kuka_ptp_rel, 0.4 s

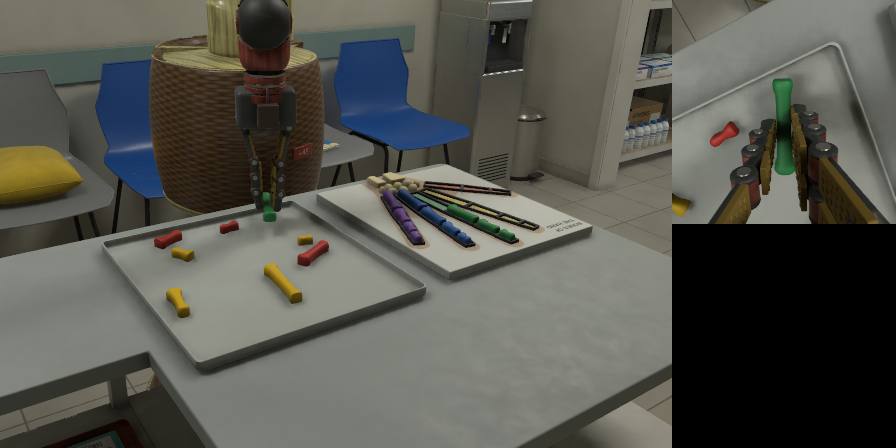R joints 40 16 41 99 0 24 0, 400 -315 874, 0 0 -100, 65 76 0, 13. Torso joints 278. Base. Camera 1137 -1062 1289, -57 72 -40, 78 63 2

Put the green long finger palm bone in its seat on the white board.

PTP_REL {A1 -7.14, A2 -2.21, A3 -0.82, A4 1.26, A5 -0.28, A6 1.58, A7 2.36}
GRIP(0.0)
